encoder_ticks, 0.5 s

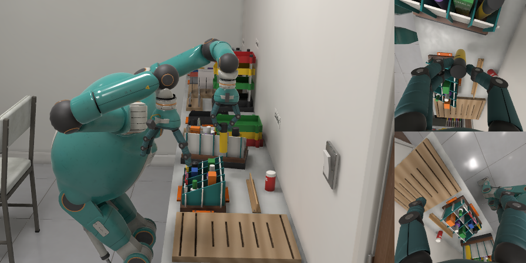R joints 118 146 -65 123 120 -109 -140, 226 -486 215, 0 0 -100, -87 49 0, 126, tips 0 -75 145, 12 74 146, -12 74 146. L joints 145 31 -84 87 -60 88 87, 416 -97 181, -2 -1 -100, 100 1 -2, 20, tips 0 18 145, 12 -20 147, -12 -19 146. Torso joints 367. Base. Camera 315 -1813 754, 0 94 -33, 100 1 2
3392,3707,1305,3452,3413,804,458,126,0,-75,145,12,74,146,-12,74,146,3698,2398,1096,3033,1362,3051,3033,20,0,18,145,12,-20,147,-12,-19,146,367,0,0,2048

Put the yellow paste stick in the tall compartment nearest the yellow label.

3392,3707,1305,3452,3413,804,458,126,0,-75,145,12,74,146,-12,74,146,3770,2285,1087,2926,1420,3050,3283,5,0,4,140,12,-7,143,-12,-9,143,367,0,0,2048
